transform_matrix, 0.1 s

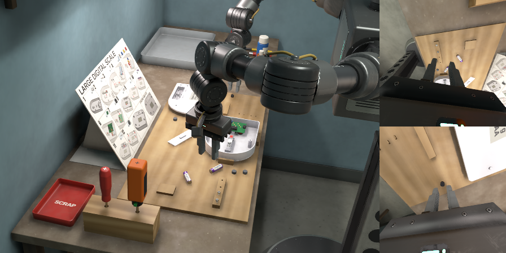R 462 -297 50, 0 0 -100, 98 -19 0, 20. L 451 379 200, -5 -13 -99, 93 -36 0, 30. Base. Camera 311 1420 936, 16 -83 -53, -98 -21 5
right matrix: 0.186 0.983 -0.002 0.462 0.983 -0.186 -0.002 -0.297 -0.002 -0.001 -1.000 0.050; gripper: 0.020
left matrix: 0.354 0.934 -0.050 0.451 0.925 -0.357 -0.128 0.379 -0.137 -0.001 -0.991 0.200; gripper: 0.030
base: 0.000 0.000 0.000

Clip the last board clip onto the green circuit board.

right matrix: 0.186 0.983 -0.001 0.463 0.983 -0.186 -0.002 -0.295 -0.002 -0.001 -1.000 0.044
left matrix: 0.353 0.934 -0.049 0.451 0.926 -0.357 -0.127 0.379 -0.136 -0.001 -0.991 0.199
